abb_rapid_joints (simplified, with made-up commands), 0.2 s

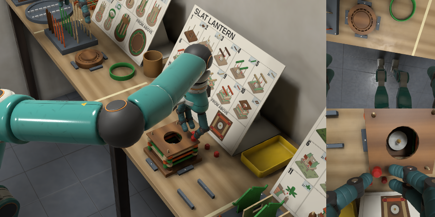R joints 118 92 -88 90 105 -86 -60, 534 -416 112, 0 1 -100, 12 99 1, 22, tips 0 -20 145, 12 19 146, -12 19 147. L joints 136 61 -75 91 -67 104 -27, 509 129 263, 0 0 -100, 0 -100 0, 126, tips 0 75 145, 12 -74 147, -12 -74 147. Torso joints 360. Base. Camera -110 -1078 953, 49 60 -64, 77 -63 0
T_ROB_R: MoveAbsJ [118.4,91.9,-88.4,89.7,104.6,-86.0,-60.3], v10, fine, tool0;
T_ROB_R: g_MoveTo 21.6;
T_ROB_R: Set_thumb [0.0,-19.8,145.3];
T_ROB_R: Set_index [11.5,18.9,146.5];
T_ROB_R: Set_middle [-11.5,18.8,146.5];
T_ROB_L: MoveAbsJ [136.0,61.2,-74.8,90.6,-67.2,103.8,-27.0], v10, fine, tool0;
T_ROB_L: g_MoveTo 126.1;
T_ROB_L: Set_thumb [0.0,75.1,145.4];
T_ROB_L: Set_index [11.5,-74.1,146.5];
T_ROB_L: Set_middle [-11.5,-74.1,146.5];
Set_torso [359.8];
Set_base [0.0,0.0,0.0];

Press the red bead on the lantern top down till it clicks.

T_ROB_R: MoveAbsJ [118.5,90.5,-88.0,90.7,104.2,-86.3,-57.8], v80, fine, tool0;
T_ROB_R: Set_thumb [0.0,-19.9,145.3];
T_ROB_R: Set_index [11.5,19.0,146.4];
T_ROB_R: Set_middle [-11.5,19.0,146.5];
T_ROB_L: MoveAbsJ [136.0,61.2,-74.8,90.6,-67.2,103.8,-26.9], v10, fine, tool0;
